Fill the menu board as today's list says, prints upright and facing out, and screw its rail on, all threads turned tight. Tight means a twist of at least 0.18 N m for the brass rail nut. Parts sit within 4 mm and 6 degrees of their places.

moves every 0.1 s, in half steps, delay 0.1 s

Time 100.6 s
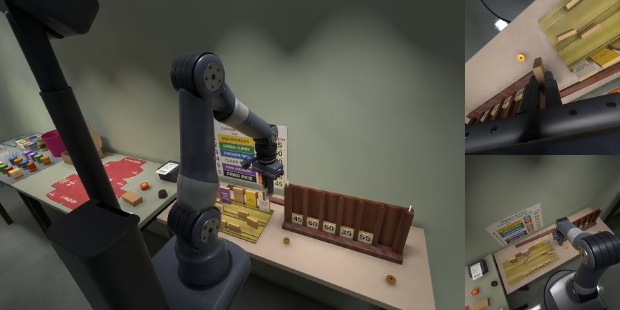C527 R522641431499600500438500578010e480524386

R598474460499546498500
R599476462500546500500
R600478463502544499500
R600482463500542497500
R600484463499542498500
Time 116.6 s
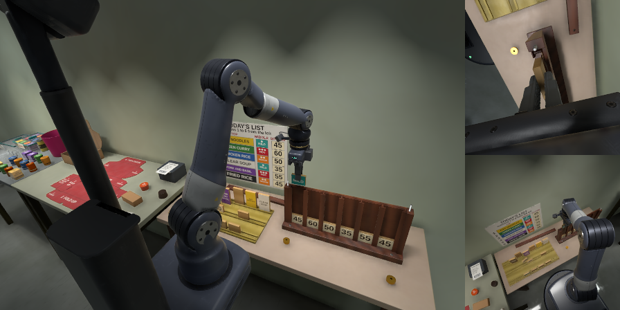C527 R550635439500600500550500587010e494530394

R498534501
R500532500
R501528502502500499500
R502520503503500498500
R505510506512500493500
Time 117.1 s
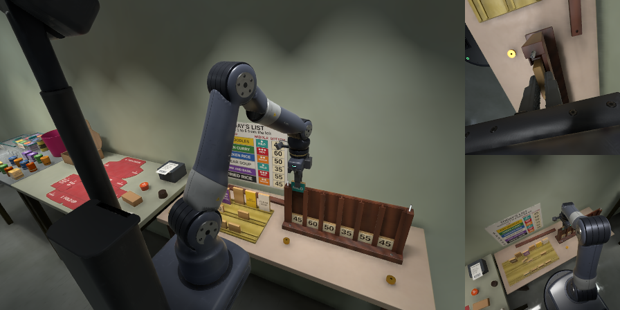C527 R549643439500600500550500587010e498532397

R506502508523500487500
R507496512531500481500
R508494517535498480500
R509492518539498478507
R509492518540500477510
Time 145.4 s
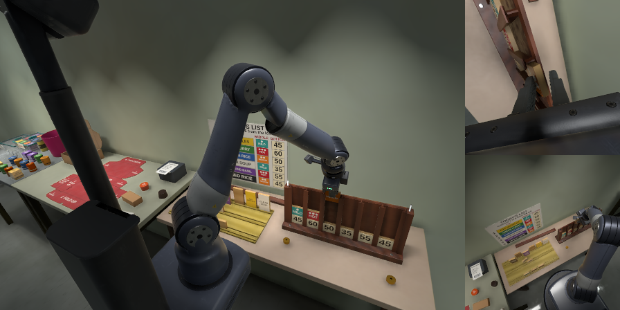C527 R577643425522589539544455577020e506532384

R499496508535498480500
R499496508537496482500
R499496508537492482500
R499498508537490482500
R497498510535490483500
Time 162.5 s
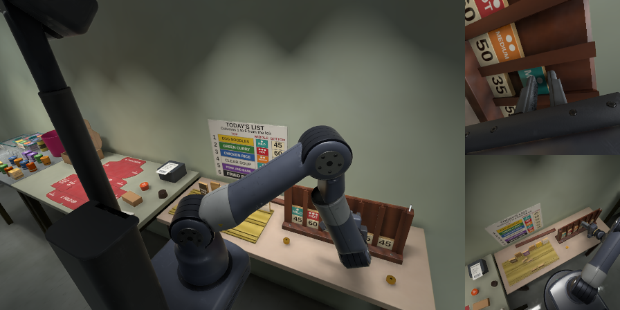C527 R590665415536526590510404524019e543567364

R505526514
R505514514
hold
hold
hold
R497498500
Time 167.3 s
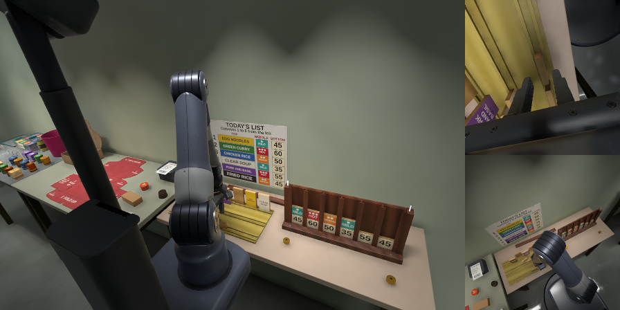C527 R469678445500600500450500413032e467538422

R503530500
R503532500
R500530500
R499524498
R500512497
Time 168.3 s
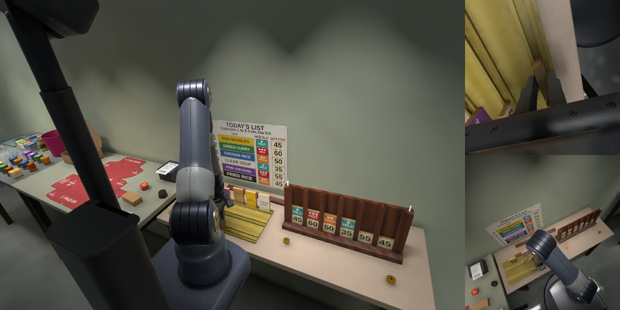C527 R469687446500600500449500414014e468545431

hold
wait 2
R500482500
R503462498
R515438493501510502500
R531424488501526502500
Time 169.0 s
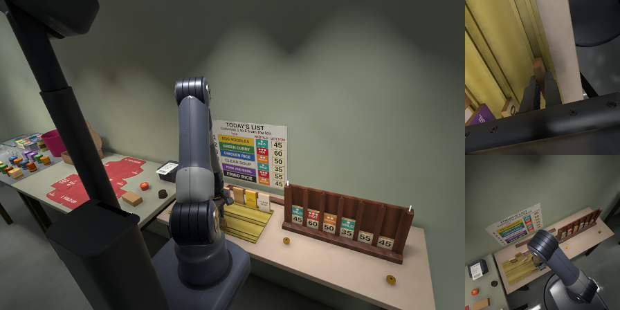C527 R469684445500600500449500414010e468542427

R559430478500548500500
R584444468499568498500
R597452466500576500500
R599454464500578500500
R594456465499578498500
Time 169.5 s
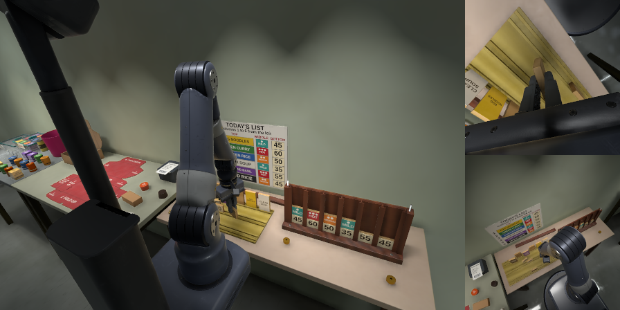C527 R489665439499600501411500453010e478529404

R597456466499580498500
R599456464499580498500
R599456464499580498500
R597456466499578498500
R596456467500578500500
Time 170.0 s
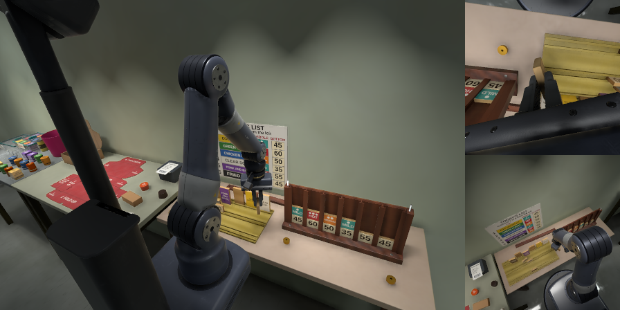C527 R512654431500600500402500519010e483526393

R596456467500578500500
R598456467499578498500
R598458467499576498500
R601460468499578498500
R603462466499576498500
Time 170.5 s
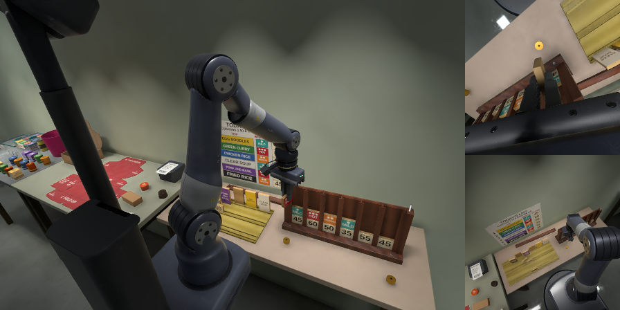C527 R538643422500600500439500579010e488526386

R602466469500572500500
R604470471500568500500
R605474472499566498500
R606478474500562497500
R609484477500558497500
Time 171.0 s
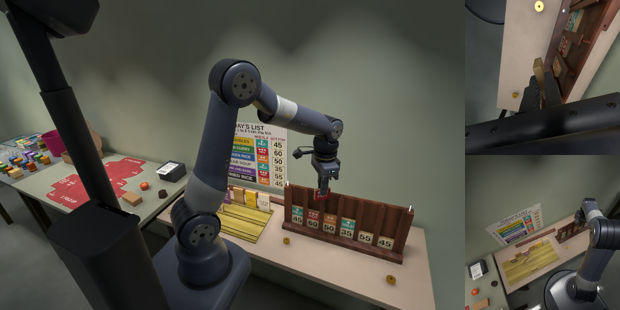C527 R566634414499600500502500600010e501530385

R608492480500550500500
R605500482500542500500
R596506487500534497500
R578510490500522497500
R552508495499510498500
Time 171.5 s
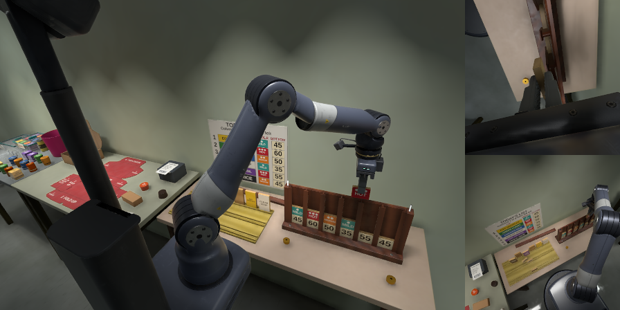C527 R595633409499600500546500589010e520542386

R532506498
R514502499
hold
hold
hold
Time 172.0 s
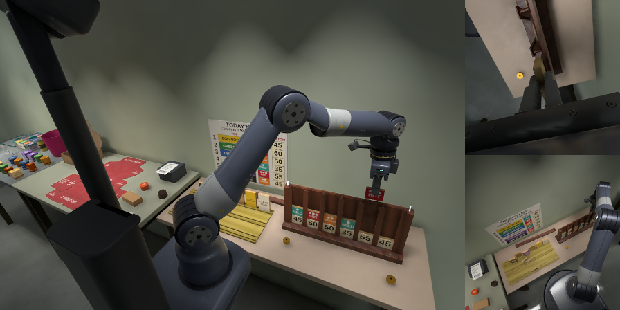C527 R604634408500600499550501587010e526548387

hold
hold
R496498501
hold
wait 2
R497514500500500500507
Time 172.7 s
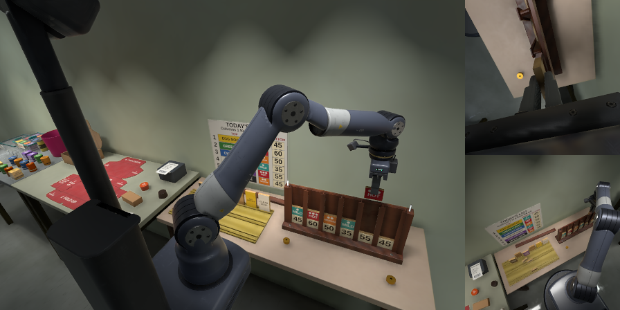C527 R603634408500600499549500587010e526547387

R497528500
R497534500
R500530500502500499500
R500528503
R501522504503500498500
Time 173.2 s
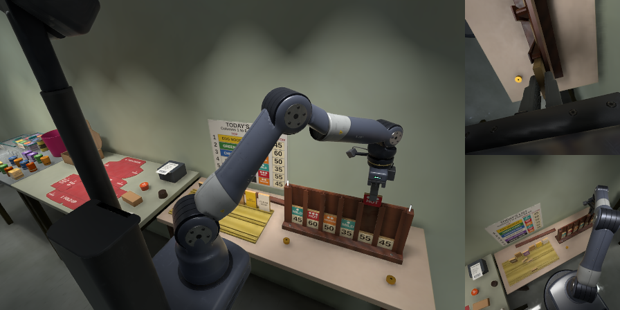C527 R603642408500600500549500587010e528549387

R502512506511500494500
R505502509521500489500
R505496514529500482500
R508494517536500478500
R508494517539498478507
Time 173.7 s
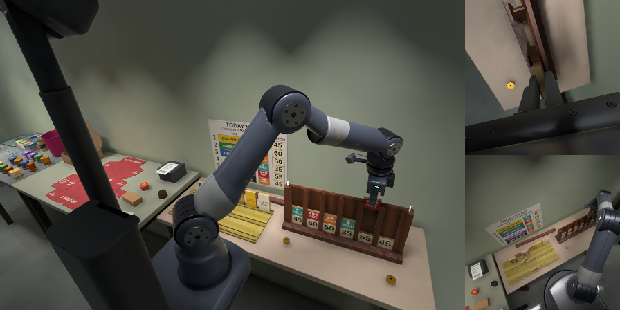C527 R603644408508599514549484586012e526547384

R506492518541498478510
R505492516541498478506
R500496507539500478500
R500496507537500479500
R500496510538498481500
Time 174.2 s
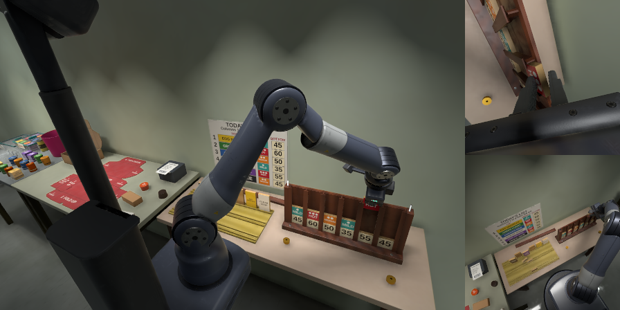C527 R604643409526586544543449575021e522542377

R499496508538496481500
R499496508537494482500
R499498508535490483500
R497498510535490483500
R499498508535490483500
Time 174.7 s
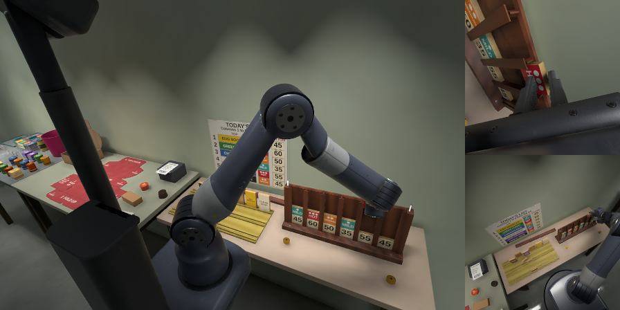C527 R604642409535562570529422555020e524543369

R499498508535490483500
R500498510538490484500
R502496509533490484500
R502498509527492486500
R502498509521494491500
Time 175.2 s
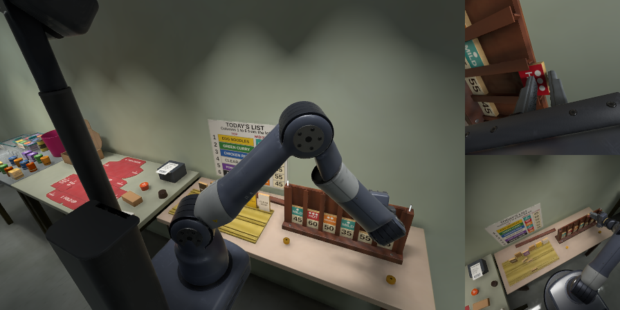C527 R603642408536534587513406531020e532552363

R503498510514496495500
hold
hold
R504506512
R504516512
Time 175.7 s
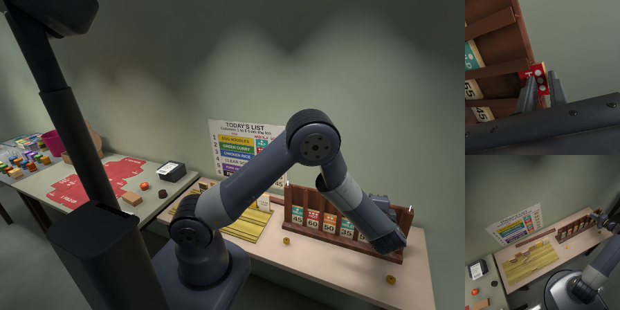C527 R603642408536526590510404524020e535556361

R504532512
R503546513
R503554513
R504560512
R503566513
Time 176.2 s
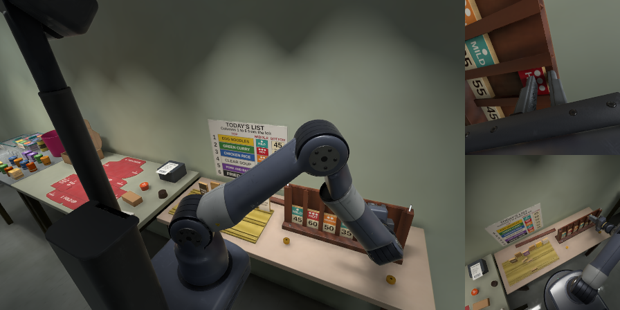C527 R603652407536526590510403524020e540562360

R503564513
R504560515
R504550515
R504540515
R504528515
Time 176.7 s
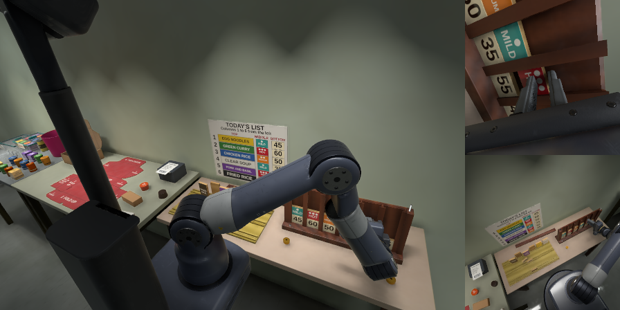C527 R603667407536526589510403524020e546574359

hold
R503506513
hold
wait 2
R496496498
R483494485497496500512
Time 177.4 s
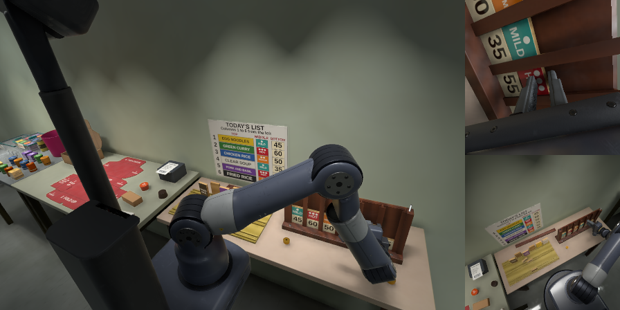C527 R603670407536526589510404524020e548577359

R456494476480490500500
R431496475459484499500
R418502492446476499500
R415508507439470499500
R411508515437462500500
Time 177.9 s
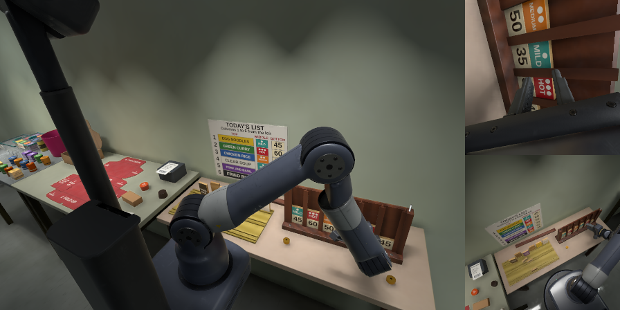C527 R590669403526549583506413549032e541563359

R408506515442456499500
R404506516444450500500
R401506518449448499500
R395504525455442497500
R392502527460438498500
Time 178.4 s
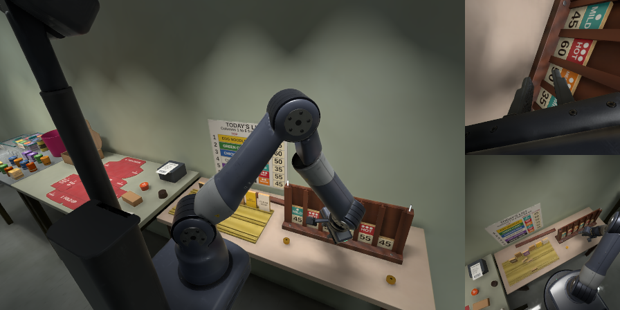C527 R565672408499585552476449583032e527546374

R391502528469438499500
R393502532478438497500
R391500536485436494500
R394500539491436492500
R396502542497438490500
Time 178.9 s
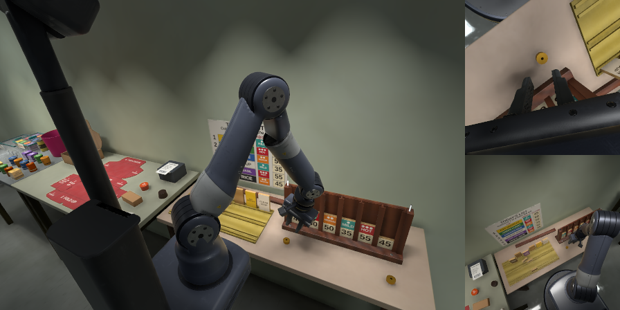C527 R536672416482596521429473565032e514538390

R400502544503438488500
R401502546505438486500
R400502547505438486500
R401502546505440486500
R400502547503440488500
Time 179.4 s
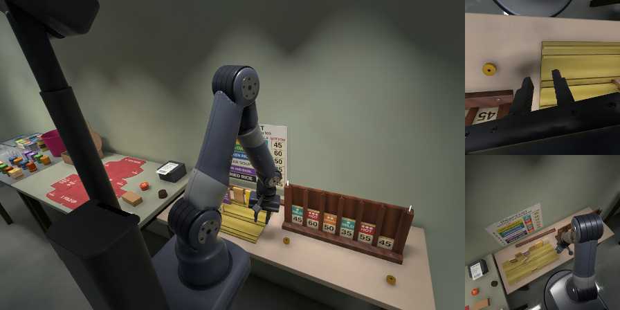C527 R508673428485598511402484513032e498535403

R400502547503438488500
R400502547501438489500
R403502547500440490500
R403502547500438490500
R403504547498438491500
